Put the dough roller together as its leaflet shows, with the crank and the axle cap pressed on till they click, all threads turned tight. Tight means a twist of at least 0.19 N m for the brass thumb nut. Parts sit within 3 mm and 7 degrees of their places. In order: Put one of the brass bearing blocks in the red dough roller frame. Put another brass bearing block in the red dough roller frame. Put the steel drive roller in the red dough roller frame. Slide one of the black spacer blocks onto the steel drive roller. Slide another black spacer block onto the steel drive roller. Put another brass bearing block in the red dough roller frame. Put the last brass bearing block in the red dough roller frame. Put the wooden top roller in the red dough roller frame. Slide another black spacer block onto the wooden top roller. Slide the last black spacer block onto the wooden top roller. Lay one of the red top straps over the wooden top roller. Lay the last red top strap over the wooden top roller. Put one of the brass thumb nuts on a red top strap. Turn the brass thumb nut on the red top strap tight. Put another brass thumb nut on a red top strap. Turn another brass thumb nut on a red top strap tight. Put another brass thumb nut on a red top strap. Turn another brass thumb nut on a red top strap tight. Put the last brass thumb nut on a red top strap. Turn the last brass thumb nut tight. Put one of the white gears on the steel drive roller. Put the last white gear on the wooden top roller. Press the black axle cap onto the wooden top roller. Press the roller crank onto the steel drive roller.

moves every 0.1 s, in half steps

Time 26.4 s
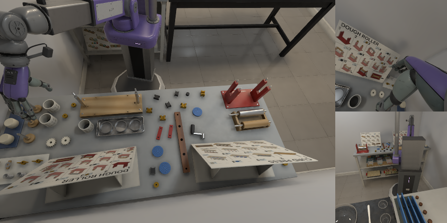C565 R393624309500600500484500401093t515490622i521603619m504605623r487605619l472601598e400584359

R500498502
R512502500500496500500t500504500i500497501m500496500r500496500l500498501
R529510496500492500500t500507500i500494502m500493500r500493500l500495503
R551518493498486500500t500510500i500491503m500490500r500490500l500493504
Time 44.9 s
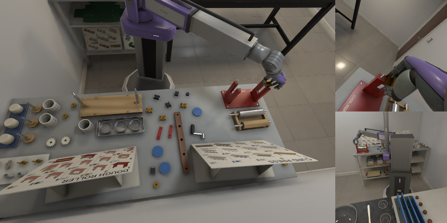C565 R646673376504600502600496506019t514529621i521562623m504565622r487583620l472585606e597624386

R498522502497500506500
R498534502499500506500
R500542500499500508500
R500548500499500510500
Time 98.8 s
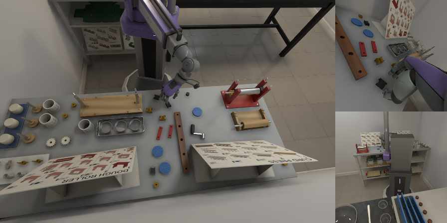C565 R509695358501600500415501448038t515521622i521574623m504574622r487575619l473576607e517641397

R489508505
hold
hold
hold
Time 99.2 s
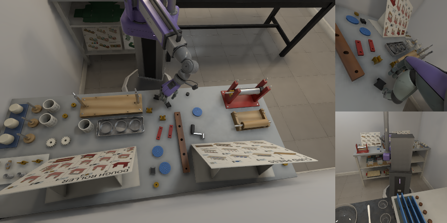C565 R508696358500600499414500450038t515521622i521574623m504574622r487575619l473576607e517643397

hold
hold
R498500502
hold
hold
R498498502
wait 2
R501514496500504500500t500502501i500498500m500498501r500497500l500498501
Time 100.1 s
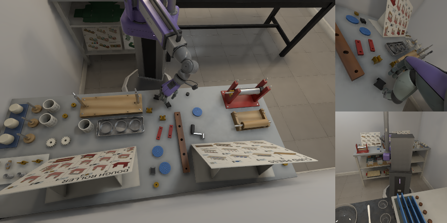C565 R508696358500600499414500450038t515521622i521574623m504574622r487575619l473576607e517643397

R501528490502506500500t501507499i500494499m500499500
R501538490t500501500i500498500r500499500
R501542494t500499500m500499500r500499500l500499500
R500536500t500498500
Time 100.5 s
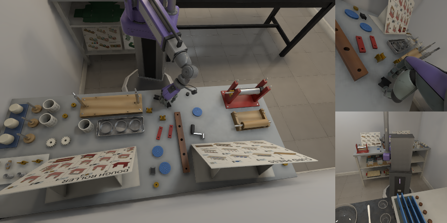C565 R508704356500600500412500452033t515524622i521571623m504573623r487572619l473574608e518649394

R498526502
R498512502
hold
hold
Rt500501500i500497500m500498500r500498500l500496500
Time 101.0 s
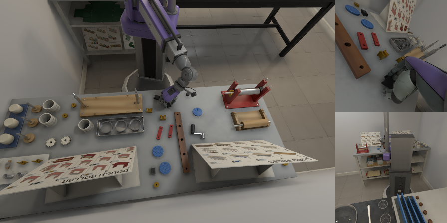C565 R508707356500600500412500452033t515523622i521571623m504572623r487572619l473574608e518652394

Rt500504500i500494500m500495500r500495500l500493500
Ri500494500m500495500r500495500
Rt500504501m500495500r500496500
Rt500503501
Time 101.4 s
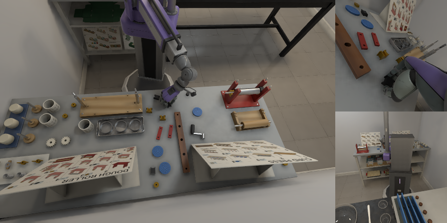C565 R508707356500600500412500452024t515527622i521565623m504566623r487566619l472567608e518652394

Rt500501500i500499500m500499500
Rt500509497i499492498m500497499r500495500l500495500
Rt501516494i499488497m500495498r500492500l500493500
Rt501513496i500490498l500494500
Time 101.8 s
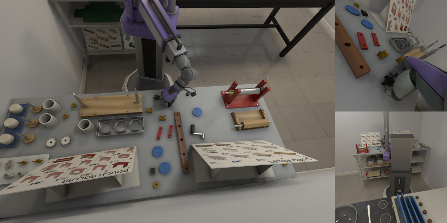C565 R508707356500600500412500452019t515530622i521563623m504564623r487561620l472563608e518652394

Rt502511496i500492498
Rt501510497m500497499
Rt501508498i499494499
Rt501506498i500495499m500498500
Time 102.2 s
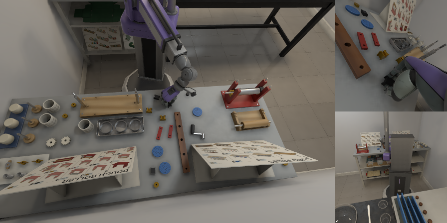C565 R508707356500600500412500452019t515529622i521562623m504564622r487558619l472560608e518652394

Rt501505499i500497499m500499500
Rr501508499l500515500
Rr501509500l500516500
Rr501510500l501516499
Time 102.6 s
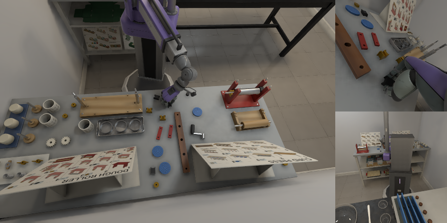C565 R508707356500600500412500452020t515528622i521562623m504564623r488564619l472572608e518652394

Rr500513501l500513498
Rr499513500
Rr499513500
hold
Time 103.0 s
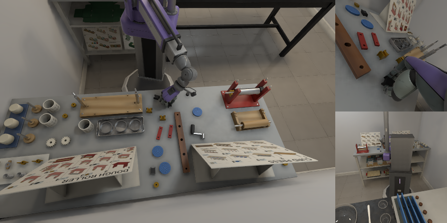C565 R508707356500600500412500452020t515528622i521562623m504564623r488579620l472584606e518652394

hold
hold
hold
R502480500502498498500
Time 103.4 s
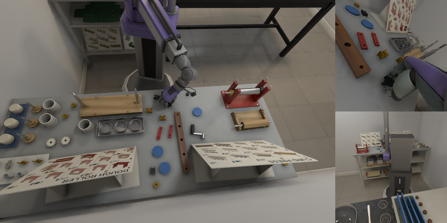C565 R508707356500600501412500452020t515528622i521562623m504564623r487583620l472584606e518652394

R508462501505494497500
R525462505511482495500
R545474510519468493500
R561480512524454487500
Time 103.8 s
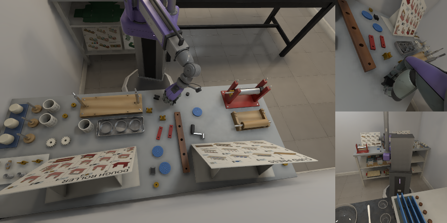C565 R516701358503599511422509438020t515528622i521562623m504564623r487583620l472584606e520645394

R571484514526446485500
R578484517526438483500
R580484519523436483500
R580482519519434480500
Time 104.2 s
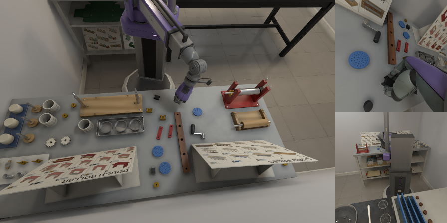C565 R530698361505596528452527417020t515528622i521562623m504564623r487583620l472584606e524639393

R580480519517432480500
R578476519513432480500
R578472519507432479500
R578468519503430478500
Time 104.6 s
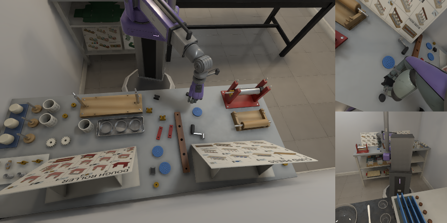C565 R549692366500592538507538408020t515528622i521562623m504564623r487583620l472584606e528635392

R576466518499432480500
R574462516495432477500
R574460516491432477500
R574456516487434476500
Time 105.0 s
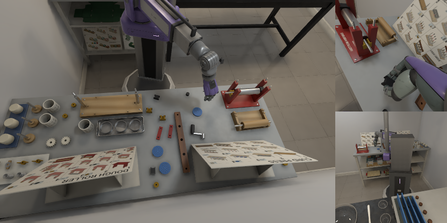C565 R565685368495594533555530422020t515528622i521562623m504564623r487583620l472584606e533630392

R573452514483436476500
R571448514479436473500
R571446514477438473500
R571444512474440472500
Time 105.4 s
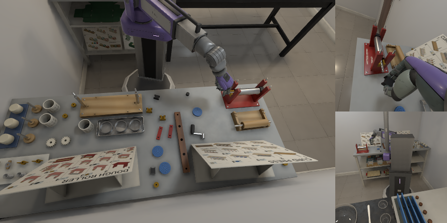C565 R580674370500599516587508452020t515528622i521562623m504564623r487583620l472584606e537625392

R571444510470442472500
R565446509468448471500
R559448508468454471500
R550460507471462476500
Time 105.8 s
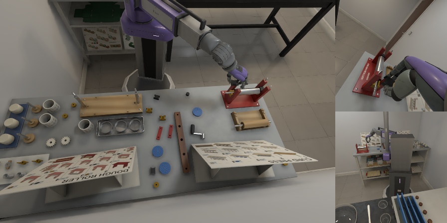C565 R594664371516599496598483487020t515528622i521562623m504564623r487583620l472584606e542621392

R540472505474470480500
R530488504480480483500
R518500502487488488500
R508504501493494493500
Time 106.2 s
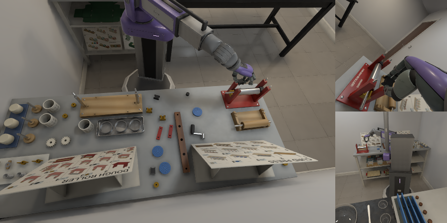C565 R601662371527595486596474503020t515528622i521562623m504564623r487583620l472584606e544622393

hold
hold
hold
R498518502500496502500
R497536504499494504500
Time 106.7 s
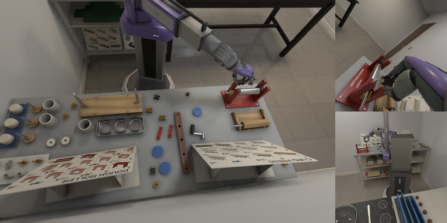C565 R601662371527595486596473504020t515528622i521562623m504564623r487583620l472584606e544623392

R497536504
R497522504
R497510504
R497502506502500500500
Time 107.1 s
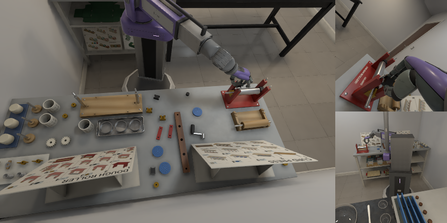C565 R601669372526596486596474507020t515528622i521562623m504564623r487583620l472584606e544628392

R498500502510498501500
R499498496518494502500
R499500492522494503500
R499500494522494503500
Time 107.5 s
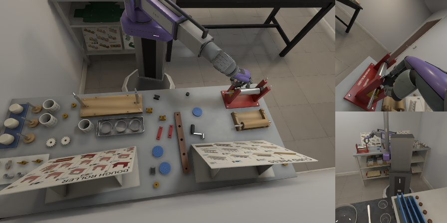C565 R601670371525597497597475507020t515528622i521562623m504564623r487583620l472584606e545628387

R503500496514496502500
R504498499506498503500
R504498501499500510500
R504498501498500518500
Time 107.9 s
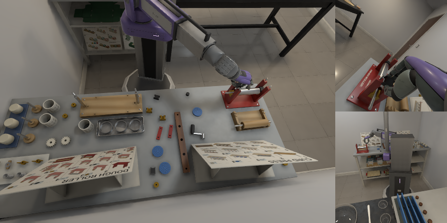C565 R601670371523597504597477507020t515528622i521562623m504564623r487583620l472584606e548627383

R506500503497500522500
R506502503497500524500
R506504503495500524500
R504508503497500522500
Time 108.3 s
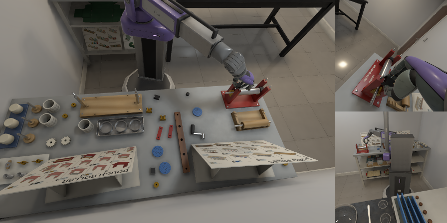C565 R602671371505600501600495507020t515528622i521562623m504564623r487583620l472584606e555623384

R502514502498500514500
R498522500
R498538500
R498550502
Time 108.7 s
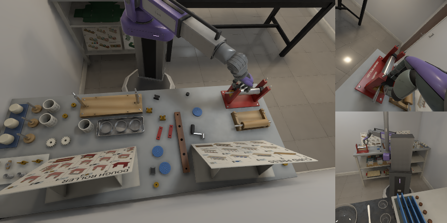C565 R603676371499600501600501507020t515528622i521562623m504564623r487583620l472584606e558626384

R498540502
R498522502
R498508502
hold
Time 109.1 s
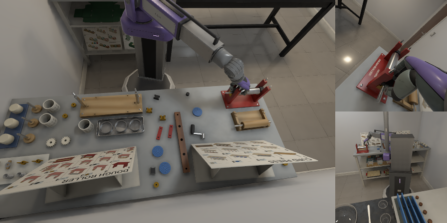C565 R603683371499600501600501507020t515528622i521562623m504564623r487583620l472584606e558631384

hold
Rt500503500i500498500
R500500500t500501500i500501500m501500500
Rt500499500m500501500r500501500
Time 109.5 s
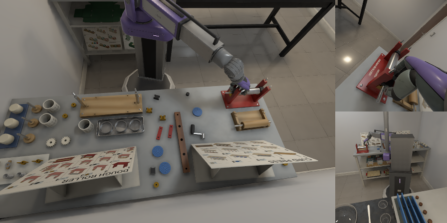C565 R603683371499600500600501507021t515527623i521563623m504564623r487583620l472584606e558631384

R498498502i500501500l500501500
Rt500499499i500502500m500502500r500502500l500502499
R498496502i500502500m500502500r500502500
Rt500496500i500506500m500507500r500505500l500505499
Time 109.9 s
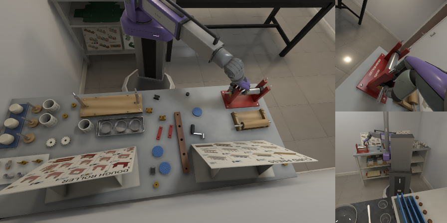C565 R603682371499600501600501507025t515526622i521565623m504566622r487586620l472586605e558631384

R498494500t500496500i500509500m500507500
R498488500i500507500r500502500l500502499
R498478500t500499500i500503500r500499500l500499500
R498466502r500498500l500498501
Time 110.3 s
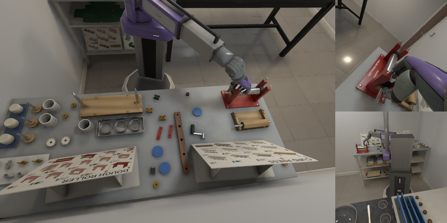C565 R603680371499600501600501507035t514522622i521572623m504572622r487588620l472589604e558629384

R498456502r500498500l500497501
R498446502r500497500
R498440500r500497500l500498501
R498448500r500497500l500498501
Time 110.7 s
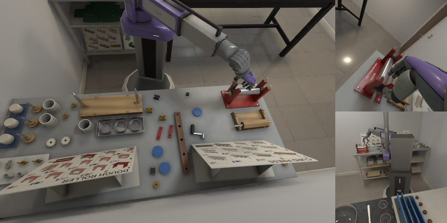C565 R603669371499600500600501507035t514522622i521572623m504573622r487585620l472586605e558621384

R498458500r500497500l500498501
R498478502r500497500l500498501
Rr500497500l500498501
Rl500497501
Rr500497500
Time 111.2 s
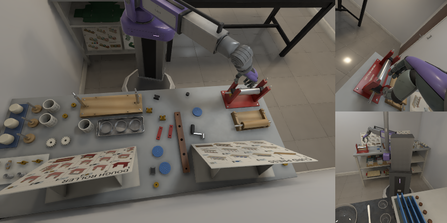C565 R602665371499600501600501507035t515522622i521572623m504573622r487581620l472582606e558616384

Rr500497500l501497501
R496488497500502502500t500499500i500502500m500502500r500499500l501500500
R491470493500506502500l500499500
R474466482502514502500r500499500
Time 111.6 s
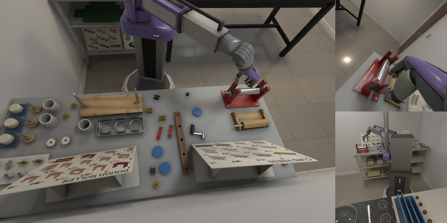C565 R601661370498600501600502504037t514522622i521574623m504574623r487579620l472580607e558614384

R450476465501524504500r500498500l500498500
R428496448501536506500r500497500l500498501
R411518439503546506500r500497500l500497501
R398536436503552508500
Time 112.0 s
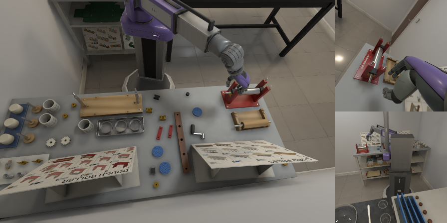C565 R586663359495600504597506477038t514522622i521574623m504574623r488576620l472577607e547613380

R392544435501554508500
R387548438499554506500r500499500
R383548444499554506500
R380546449497554504500
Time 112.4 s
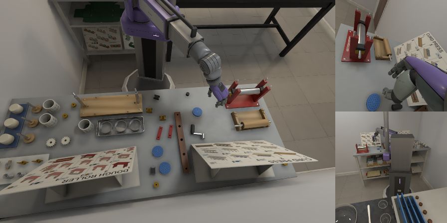C565 R565671348493599507584510446038t514522622i521574623m504574623r488575620l472576607e530620378

R377546453497554504500
R373544456495554503500
R372542462496552501500
R371540468494552501500
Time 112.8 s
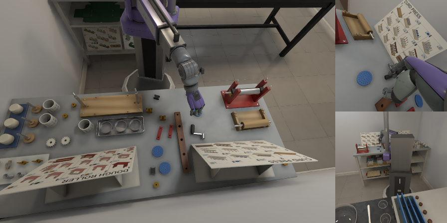C565 R540681339495600508557510418038t514522622i521574623m504574623r488575620l472576607e512628379

R370536474492552501500
R371536480492550499500
R379534487492546499500
R394534492490540499500
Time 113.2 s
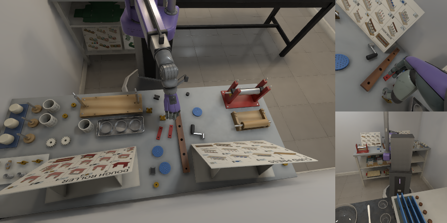C565 R511689335499600504521504402038t514522622i521574623m504574623r488575620l472576607e496635383

R414534496492532499500
R436534499494524501500
R460532501496514501500
R480524501
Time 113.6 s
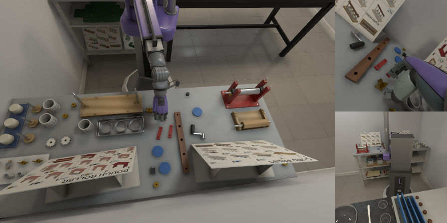C565 R500696334500600500507500400038t514522622i521574623m504574623r488575620l472576607e488642386

R492512503498502500500
hold
R498498502
hold
R498500500t501502500i500497500m500499500r500498500l500498500
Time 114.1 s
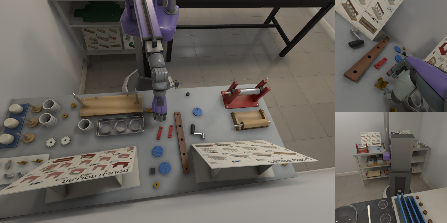C565 R499697334500600500506500400038t514522622i521574623m504574623r488575620l472576607e487644386

R502514500m500500501
R506528501502498502500t501511498i500493499m500498500r500498500
R506538503t500501500i500499500m500498500
R504542503500498500500i500501500m500498500
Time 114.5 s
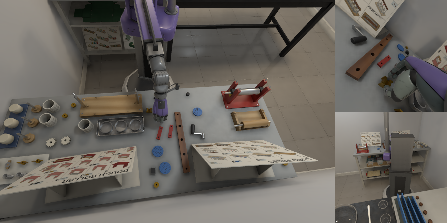C565 R500703334499600501507501400028t515528621i521569623m504573623r488572620l472574607e489648385

R500536502
R498526502
Rt500499500
hold
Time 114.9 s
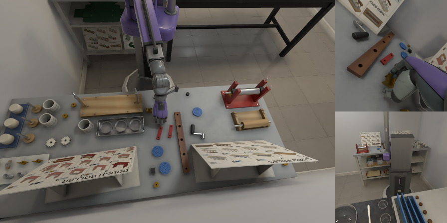C565 R500708334500600500508500400032t515524622i521571623m504572623r488572620l472574607e488652385

hold
R498500502t500501500i500499500m500498500r500498500l500496500
Rt500505500i500495500m500495500r500494500l500493500
Rm500495500
Ri500495500m500495500r500495500
